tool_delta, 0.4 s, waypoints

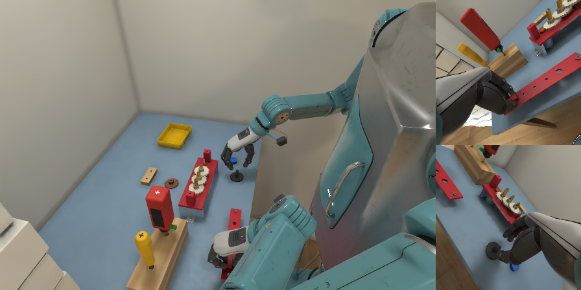R 67 592 619, 0 100 0, -100 0 -9, 32, tips 15 23 124, 24 71 125, 7 70 125. L 27 593 294, 0 100 0, 100 0 -7, 7, tips 15 -36 124, 24 -57 125, 6 -59 124. Base. Camera 657, 0 63 77, 100 0 0

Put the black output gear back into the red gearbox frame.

R499501543t500500500i500500500m500499500 L500500500500500500493t503486495i498510496m500504499 B500500500
